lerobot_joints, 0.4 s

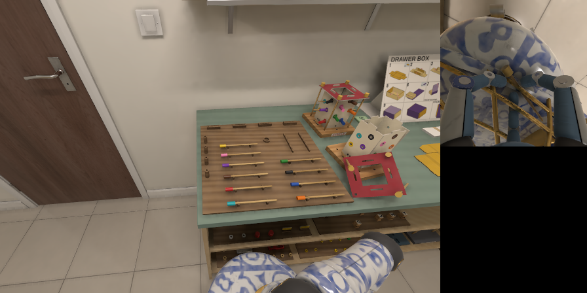R joints 64 101 -15 121 159 44 -46, 45 -160 269, 0 0 -100, -100 -1 0, 27, tips 0 -22 133, 19 10 133, -18 11 132. Torso joints 314. Base. Head -2 43. Camera 23 148 1343, 73 -2 -68, -3 -100 0
{"j1.pos": 64.2, "j2.pos": 100.7, "j3.pos": -14.6, "j4.pos": 121.1, "j5.pos": 158.9, "j6.pos": 44.2, "j7.pos": -46.2, "grip.pos": 19, "thumb_x.pos": 0.0, "thumb_y.pos": -21.7, "thumb_z.pos": 132.8, "index_x.pos": 18.6, "index_y.pos": 10.4, "index_z.pos": 132.8, "middle_x.pos": -18.4, "middle_y.pos": 10.5, "middle_z.pos": 132.3, "t1.pos": 313.7, "forward.pos": 0.0, "left.pos": 0.0, "turn_left.pos": 0.0, "pan.pos": -1.6, "tilt.pos": 43.2}

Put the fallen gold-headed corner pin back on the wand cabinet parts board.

{"j1.pos": 64.1, "j2.pos": 101.5, "j3.pos": -14.5, "j4.pos": 120.1, "j5.pos": 159.1, "j6.pos": 43.9, "j7.pos": -46.1, "grip.pos": 19, "thumb_x.pos": 0.0, "thumb_y.pos": -21.1, "thumb_z.pos": 132.8, "index_x.pos": 18.0, "index_y.pos": 10.6, "index_z.pos": 132.9, "middle_x.pos": -18.2, "middle_y.pos": 10.6, "middle_z.pos": 132.4, "t1.pos": 313.8, "forward.pos": 0.1, "left.pos": 0.0, "turn_left.pos": 0.0, "pan.pos": -1.7, "tilt.pos": 43.1}
